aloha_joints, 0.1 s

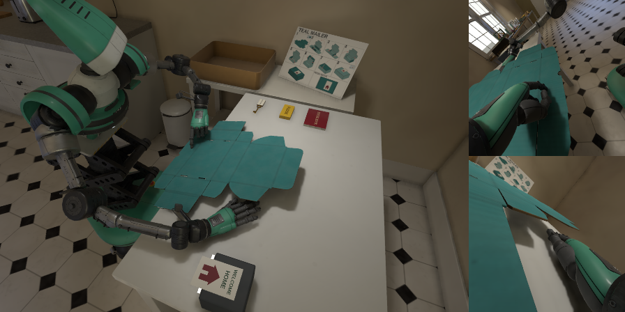R joints 58 36 -23 62 101 -50 -67, 729 -256 707, 37 37 -85, 60 60 53, 29, tips 55 104 74, 26 141 100, 4 154 101, -17 145 98, -40 123 85. L joints 68 62 -58 122 92 -58 -31, 456 101 742, 2 -7 -100, -18 98 -7, 0, tips 33 -78 94, 29 -110 121, 5 -40 64, -10 -38 59, -22 -37 54. Torso joints 104. Base. Camera 845 -712 1476, -18 70 -69, 97 26 1
[1.193, 1.090, -1.011, 2.135, 1.602, -1.014, -0.536, 0.00, 0.033, -0.078, 0.094, 0.029, -0.110, 0.121, 0.005, -0.040, 0.064, -0.010, -0.038, 0.059, -0.022, -0.037, 0.054, 1.004, 0.627, -0.406, 1.075, 1.771, -0.867, -1.174, 0.30, 0.055, 0.104, 0.074, 0.026, 0.141, 0.100, 0.004, 0.154, 0.101, -0.017, 0.145, 0.098, -0.040, 0.123, 0.085, 0.104, 0.000, 0.000, 0.000]

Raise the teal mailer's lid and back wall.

[1.205, 1.087, -1.008, 2.140, 1.596, -1.029, -0.516, 0.00, 0.033, -0.078, 0.094, 0.029, -0.109, 0.122, 0.005, -0.040, 0.064, -0.010, -0.037, 0.059, -0.022, -0.037, 0.055, 1.009, 0.601, -0.396, 1.057, 1.781, -0.857, -1.198, 0.30, 0.056, 0.104, 0.074, 0.026, 0.144, 0.096, 0.005, 0.154, 0.102, -0.017, 0.145, 0.097, -0.040, 0.123, 0.085, 0.103, 0.000, 0.000, 0.000]
